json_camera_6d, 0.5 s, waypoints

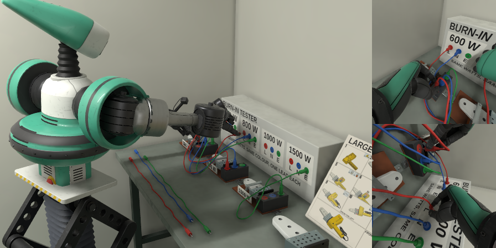R 210 39 1759, 74 55 39, -36 -17 92, 1, tips 13 35 125, 16 59 126, 7 44 68, -10 41 60, -22 41 54. L 49 55 1807, 64 75 16, -13 31 -94, 2, tips 13 -34 124, 16 -57 126, 7 -44 68, -10 -41 61, -21 -40 55. Base. Camera 1559, -2 -94 -34
{"right": {"position": [0.210, 0.039, 1.759], "rotation": [-0.570, 0.819, -0.075, -0.362, -0.169, 0.917], "gripper": 0.001, "thumb": [0.013, 0.035, 0.125], "index": [0.016, 0.059, 0.126], "middle": [0.007, 0.044, 0.068], "ring": [-0.010, 0.041, 0.060], "little": [-0.022, 0.041, 0.054]}, "left": {"position": [0.049, 0.055, 1.807], "rotation": [0.755, -0.586, -0.295, -0.128, 0.310, -0.942], "gripper": 0.002, "thumb": [0.013, -0.034, 0.124], "index": [0.016, -0.057, 0.126], "middle": [0.007, -0.044, 0.068], "ring": [-0.010, -0.041, 0.061], "little": [-0.021, -0.040, 0.055]}, "base": [0.000, 0.000, 0.000]}

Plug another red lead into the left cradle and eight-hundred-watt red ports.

{"right": {"position": [0.211, 0.039, 1.760], "rotation": [-0.567, 0.820, -0.071, -0.361, -0.170, 0.917], "gripper": 0.000, "thumb": [0.014, 0.041, 0.123], "index": [0.017, 0.054, 0.124], "middle": [0.007, 0.044, 0.067], "ring": [-0.010, 0.041, 0.060], "little": [-0.021, 0.041, 0.054]}, "left": {"position": [0.050, 0.057, 1.808], "rotation": [0.754, -0.587, -0.295, -0.128, 0.310, -0.942], "gripper": 0.000, "thumb": [0.014, -0.041, 0.123], "index": [0.017, -0.051, 0.124], "middle": [0.007, -0.044, 0.068], "ring": [-0.010, -0.041, 0.060], "little": [-0.021, -0.041, 0.054]}, "base": [0.000, 0.000, 0.000]}
